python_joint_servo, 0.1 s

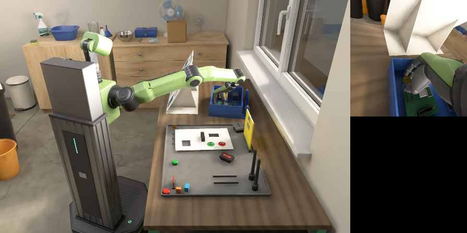R joints -55 127 40 91 72, 457 -534 46, -15 -3 -99, 37 92 -8, 21, tips 15 25 124, 24 62 126, 6 61 126, -10 40 66. Torso joints 441. Base. Camera -1002 -914 825, 79 36 -49, 40 -92 -2
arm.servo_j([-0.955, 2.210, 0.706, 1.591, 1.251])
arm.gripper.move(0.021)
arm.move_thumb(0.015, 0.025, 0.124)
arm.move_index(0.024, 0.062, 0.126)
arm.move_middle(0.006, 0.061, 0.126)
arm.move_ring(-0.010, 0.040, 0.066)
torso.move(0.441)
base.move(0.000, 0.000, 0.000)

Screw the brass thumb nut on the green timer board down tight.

arm.servo_j([-0.903, 2.172, 0.755, 1.531, 1.350])
arm.gripper.move(0.003)
arm.move_thumb(0.018, 0.055, 0.114)
arm.move_index(0.022, 0.049, 0.121)
arm.move_middle(0.006, 0.050, 0.120)
arm.move_ring(-0.010, 0.040, 0.063)
